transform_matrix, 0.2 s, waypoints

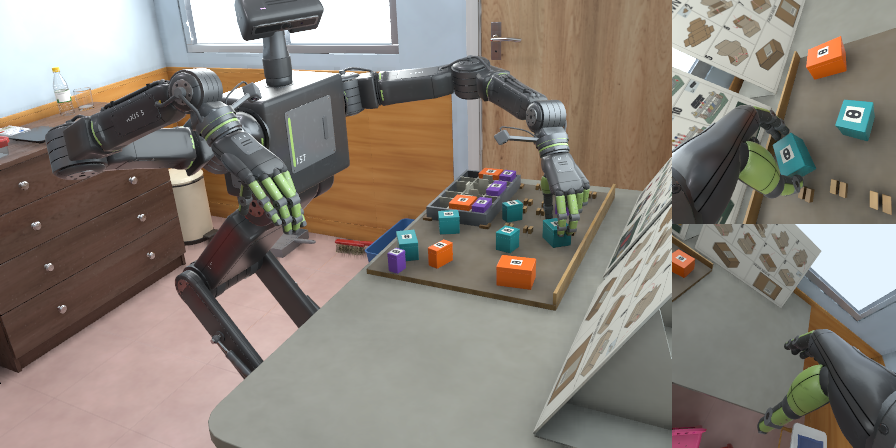R 378 -442 251, 0 0 -100, 100 0 0, 96, tips 15 -12 123, 21 106 124, 4 106 125, -13 107 122, -28 104 102. L 636 114 56, 0 0 -100, -70 71 0, 60, tips 15 -10 124, 24 -84 125, 7 -85 125, -10 -40 66, -21 -39 59. Camera 1075 -1122 658, -58 70 -41, 79 60 -10
right matrix: -0.001 1.000 -0.002 0.378 1.000 0.001 0.003 -0.442 0.003 -0.002 -1.000 0.251; gripper: 0.096; thumb: 0.015 -0.012 0.123; index: 0.021 0.106 0.124; middle: 0.004 0.106 0.125; ring: -0.013 0.107 0.122; little: -0.028 0.104 0.102
left matrix: -0.711 -0.704 0.000 0.636 -0.704 0.711 0.003 0.114 -0.002 0.002 -1.000 0.056; gripper: 0.060; thumb: 0.015 -0.010 0.124; index: 0.024 -0.084 0.125; middle: 0.007 -0.085 0.125; ring: -0.010 -0.040 0.066; little: -0.021 -0.039 0.059

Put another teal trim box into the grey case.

right matrix: 0.004 1.000 -0.001 0.378 1.000 -0.004 0.003 -0.442 0.003 -0.001 -1.000 0.251
left matrix: -0.711 -0.703 0.004 0.636 -0.703 0.711 0.002 0.113 -0.004 -0.002 -1.000 0.054; gripper: 0.049; thumb: 0.015 -0.011 0.124; index: 0.024 -0.082 0.125; middle: 0.007 -0.080 0.125; ring: -0.010 -0.039 0.066; little: -0.021 -0.039 0.060
